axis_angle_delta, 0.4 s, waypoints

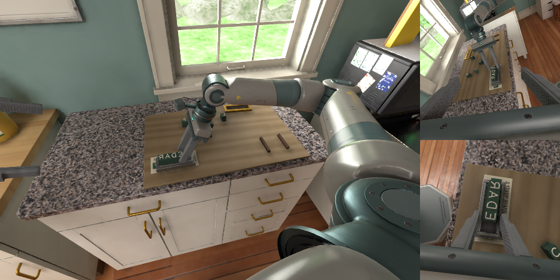R 540 -199 56, 15 42 -90, 94 -34 0, 43. L 527 101 299, -3 -89 -46, -92 21 -34, 128. Base. Camera 124 -45 549, 60 -39 -70, -54 -84 0

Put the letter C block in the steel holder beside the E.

right position: 0.0 0.0 0.7; rotation: -0.97 0.05 0.24 0.1; gripper: 4.6
left position: 0.0 0.0 0.0
base: 0.0 0.0 0.0
